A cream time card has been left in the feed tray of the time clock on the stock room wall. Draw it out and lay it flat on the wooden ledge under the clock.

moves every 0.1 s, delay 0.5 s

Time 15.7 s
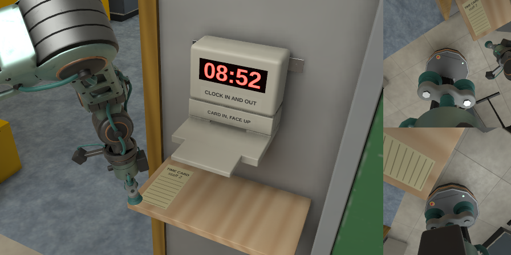C533 R467646409514599504531500405040e463538358 L439571452500600500532500405040e378490485

hold
hold
hold
hold
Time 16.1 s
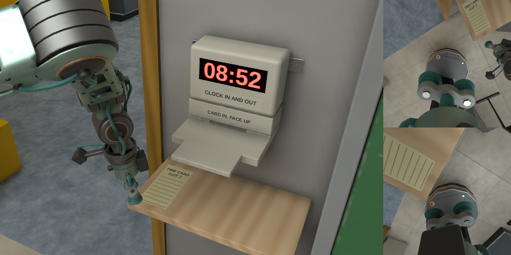C533 R467646409514599504531500405040e463538358 L439571452500600500532500405040e378490485

done
